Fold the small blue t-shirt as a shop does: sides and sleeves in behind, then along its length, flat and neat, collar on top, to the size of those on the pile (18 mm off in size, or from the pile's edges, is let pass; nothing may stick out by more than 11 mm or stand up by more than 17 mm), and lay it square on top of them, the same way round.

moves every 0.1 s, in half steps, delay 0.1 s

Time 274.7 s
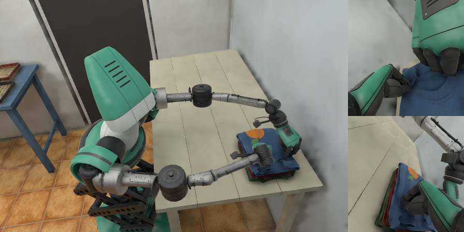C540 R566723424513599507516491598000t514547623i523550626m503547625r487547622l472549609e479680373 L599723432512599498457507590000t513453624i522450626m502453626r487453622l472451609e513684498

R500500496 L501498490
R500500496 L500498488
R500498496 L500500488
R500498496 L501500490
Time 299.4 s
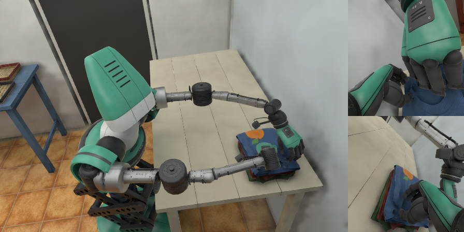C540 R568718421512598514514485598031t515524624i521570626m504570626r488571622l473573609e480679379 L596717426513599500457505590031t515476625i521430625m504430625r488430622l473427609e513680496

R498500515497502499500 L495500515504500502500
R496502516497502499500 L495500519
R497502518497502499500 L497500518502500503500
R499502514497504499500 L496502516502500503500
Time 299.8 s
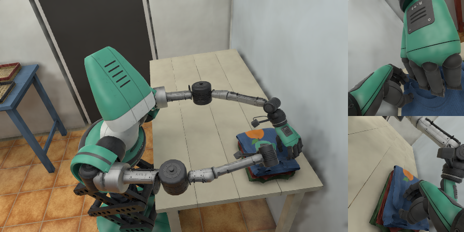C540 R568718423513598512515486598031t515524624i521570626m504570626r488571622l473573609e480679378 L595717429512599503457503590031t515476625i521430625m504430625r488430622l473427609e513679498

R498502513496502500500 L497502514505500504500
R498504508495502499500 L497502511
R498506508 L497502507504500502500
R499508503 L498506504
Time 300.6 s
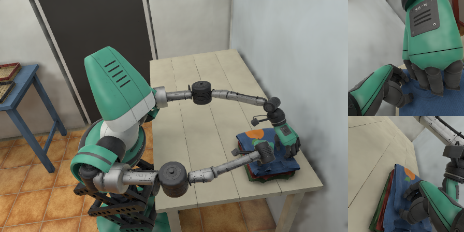C540 R567722426514599508518489598031t515524624i521570626m504570626r488571622l473573609e480681377 L594721433509599506457499590031t515476625i521430625m504430625r488430622l473427609e513681499

R500510500 L500512500
hold
Ri500499499
hold
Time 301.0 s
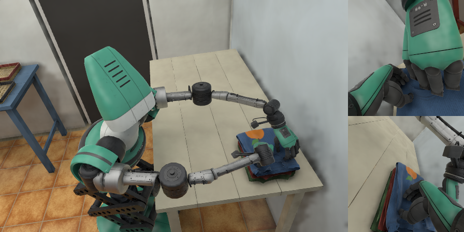C540 R567724426514599508518489598031t515524624i521570625m504570626r488571622l473573609e480681377 L594723433509599506457498590031t515476625i521430625m504430625r488430622l473427609e513682499

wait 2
L498500501
Rt500500501
R500502500 Lt500500499i501500500
Ri500500501
hold
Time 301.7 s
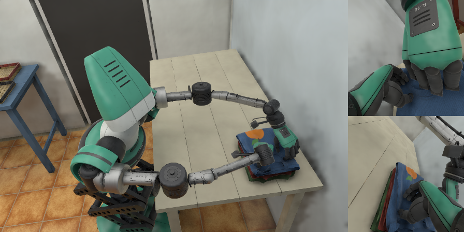C540 R568724426514599508518489598031t515524625i521570625m504570626r488571622l473573609e480681377 L594723433509599506457499590031t515476624i521430625m504430625r488430622l473427609e513682499

hold
hold
R498500501t500507500i500493500m500494500r500495500l500495500 Lt500497501i499505500m500505500r500506500l500505500
R499500503 L499500503
R500500504t500507499i500492499m500494499r500495500l500495500 L498500504t500497501i500505500m500505500r500506500l500505500
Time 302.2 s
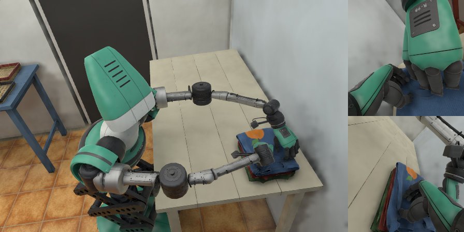C540 R567724426514599508518489598025t515527625i521567626m504567626r488568622l473570609e480681377 L594723433509599506457498590028t515475624i521432625m504433625r488433622l473430609e513682499

R501500506t500507499i500492499m500494499r500495500l500495500 L497500507t500495500i500505500m500505500r500506500l500505500
R501500506i500493500m500495500r500495500 Lt500494500i500505500m500505500r500506500l500505500
R500500504i500495500m500496500r500495500l500495500 L498500504t500494500i500505500m500505500r500506499l500505500
R500502504t500504500i500494500m500495500r500495500l500496500 L498500504t500495500i500506500m500505500r500506499l500505500
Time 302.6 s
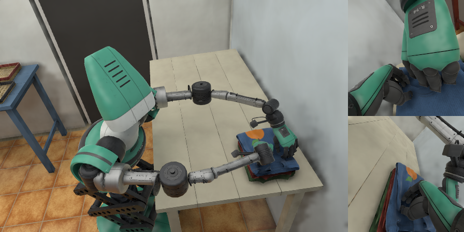C540 R568724428514599508518489598010t515534624i521559626m504560625r488562622l472564609e480681378 L594723434509599506457499590016t515470625i521438626m504439625r488441622l473436609e513682501

R500502504t500504500i500493499m500495500r500495500l500496500 L498500504t500494500i500506500m500505500r500506500l500505500
Rt500504500i500493499m500495500r500495500l500496500 Lt500494500i500506500m500506500l500505500
Rt500505500i500493499m500495500r500494500l500496500 Lt500494500i500506500m500506500r500505500l500505500
Rt500505500i500495499m500495500r500494500l500495500 Lt500493499i500507499m500506499r500506500l500505500
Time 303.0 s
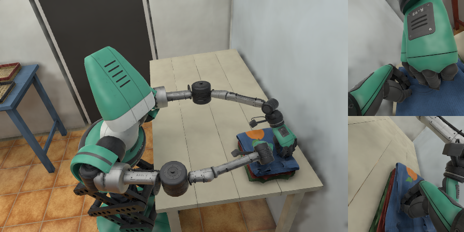C540 R568724428514599508518489598000t515538624i521552625m504555625r488556622l472559609e480682379 L593723435509599506457499590004t515464625i521445626m504445626r488447622l472443609e513682502

Rt500505500i500495499m500495500r500494500l500495500 Lt500493499i500507498m500506499l500506500
Rt500506500m500495500r500494500l500495500 Lt500492499i500507498m500506500l500506500
Rt500506500m500496500l500495500 Lt500491497i499506498m500501499
Rt501509498i499496499m501498499l501495500 Lt502479492i498512495m500504497r500501500
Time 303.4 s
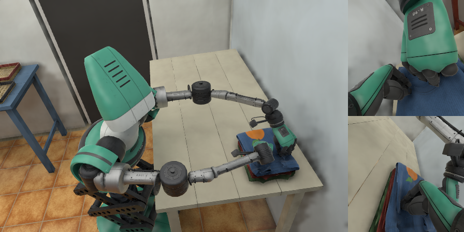C540 R568724428514599508518489598000t514540626i521549625m503549626r488548622l472553609e480682379 L593723435509599506457498590000t515462626i522448626m504451626r488452622l472450610e513682502

Rt503522492i498489495m501494497 Lt503467485i497519492m501508495
Rt504533485i498483492m501491495 Lt504465483i498521491
Rt505535483i498480491m501490495 Li497521491
Rt506533484
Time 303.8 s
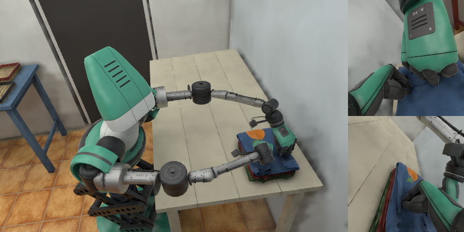C540 R568724428514599508518489598000t513545625i520550626m503548625r488547622l473549609e480682379 L593723435509599506457498590000t515460625i522448626m504451625r488453622l472451609e513682502

hold
hold
R500494500 Li497520491
R500486500 L500498500t502479490i498507497m500499498r499492501l498493501
R497474499 Lt501505498i499489500m500487500r499476503l498481502
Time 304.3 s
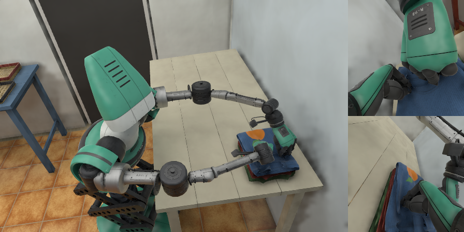C540 R568724428514599508518489598000t513547624i522549625m503548626r488547622l473549609e480681379 L593723435509599506457498590000t515461625i522448626m504451625r488453622l472451609e513682502

R496466498502502499500 L501496497t500523500i500475500m500476501r499468501l499474501
R497466495504506500500 Lt500530501i500475499m500473501r500479499l502476499
R495470491504508500500e492484467 L501496495t500523500m500482500r501493497
R493476488504512500500 Lt500512499r501496498l502493498
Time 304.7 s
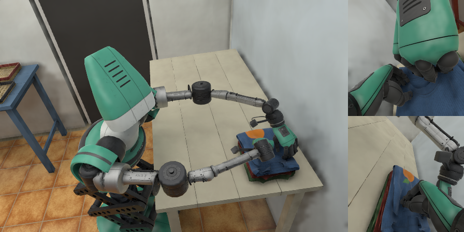C540 R567718428514598509521488597000t513547624i522549625m503548626r488547622l473549609e479678374 L594723434509599506457498590042t515481625i521424626m504425626r487423623l471423610e513682501

R488480484506516499500 L501496497t500506499i500497499l501497499
R483484480507516500500t502497500i499501500m501502499r500504500l500504500 Li500499500
R480484475507516500500 L501496497
R479486473507516500500t501497500i500501500m500502500 L499496498501500502500t500501500i500501500
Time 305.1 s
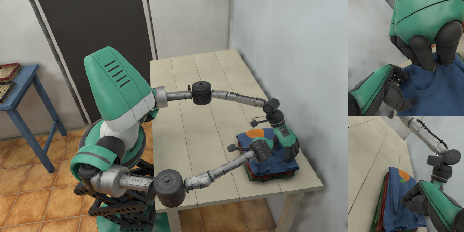C540 R565714425516598511530484594000t513546625i522550626m503548626r488547622l473549609e476677365 L594722434509599506457498590054t515489624i521420625m504420625r487420622l473418609e513681500

R478488471507516500500t501505498i500497499m500500499 L499492498t500499501
R478492471505516501500t501504498m499500500 L499486498t500497501r500502500l500502500
R480494470504518500500t501503499i500498499m500499500e470488450 L497480499503502501500t500492500i500502500m500501500r500506500l500505500
R482496474506518499500e470486455 L497478499503504501500t501489499i500504500m500503500l500505500
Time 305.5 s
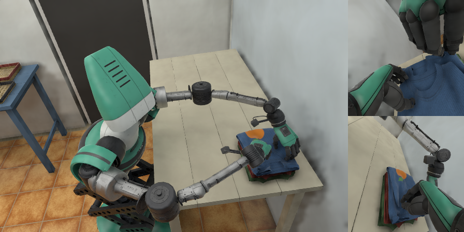C540 R561711419517598514541480589000t514544624i522552626m503550625r488550622l473553609e471676353 L594721433508599506457498590053t515488624i521421625m504420625r487420621l473418609e513680499

R481496476507518500500m501500500 L496476498503504501500t500499500i500499500m499500500r500498500l500498500
R481498476507518500500 L495480496503504501500t500504500m500499500
R482498478506518499500t500503499 L493486497505504501500
R482500478505518497500m500499499 L491494496507504503500
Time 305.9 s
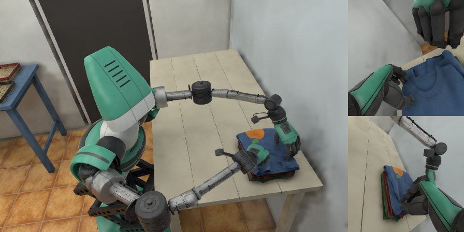C540 R557711414520597516552476582000t514543624i522552626m504550625r488550622l473553609e464674344 L593716433508599508460496591047t515483624i521421625m504421625r487422622l472419609e513678497

R482500478505520497500 L490496495507506503500
R484500477506520499500 L487498494507506503500
R483500480506518499500t501503498i499497499m500499500 L485498495507506503500
R483502480504518500500 L483498492507506503500
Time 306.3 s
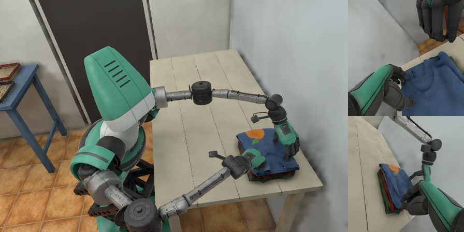C540 R554711409524596517563471573000t514544624i522552626m504550625r488550622l473553609e458672337 L591716432506599513463490593050t515486624i521421625m504421625r487420622l472419609e513677494

R483502480504520500500 L481498493507506503500
R482502478506520499500 L480498491507506503500
R483502480505520497500e471476483 L480498494507506503500
R483502480505520497500t500504499i500498500e473474486 L479498492507508503500
